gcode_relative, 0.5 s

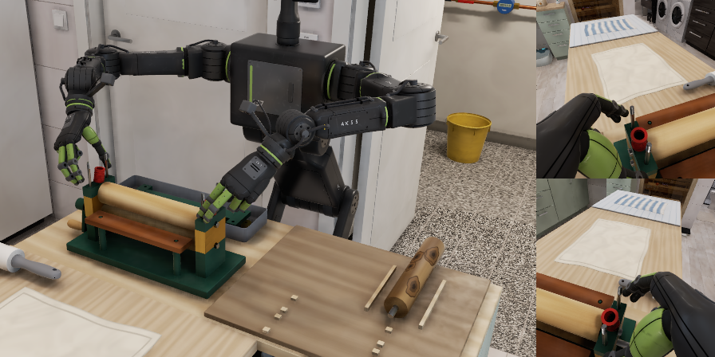R 613 -203 1039, 1 50 -87, 100 -4 -1, 79, tips 15 1 124, 24 95 125, 7 95 125, -10 43 56, -22 42 51. L 619 129 1038, -1 -52 -85, -100 3 0, 79, tips 15 -3 125, 24 -98 127, 7 -97 126, -10 -43 56, -22 -42 51. Base. Camera 1625 722 1648, -82 -39 -42, -45 90 3

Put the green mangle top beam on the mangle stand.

T1 G91 G1 X-1.9 Y-25.2 Z44.8 A0.0 B0.0 C0.0 S96.0
T1 M100 (thumb) 1.0 -7.8 -0.1
T1 M100 (index) 0.1 5.7 0.1
T1 M100 (middle) 0.0 6.2 0.0
T1 M100 (ring) 0.2 -2.4 7.5
T1 M100 (little) 0.0 -1.6 6.2
T2 G91 G1 X0.1 Y27.0 Z43.5 A0.0 B0.0 C0.0 S94.0
T2 M100 (thumb) 0.2 9.5 -0.5
T2 M100 (index) 0.1 -2.5 -1.4
T2 M100 (middle) 0.0 -3.5 0.0
T2 M100 (ring) 0.2 2.2 7.6
T2 M100 (little) 0.5 2.1 6.5
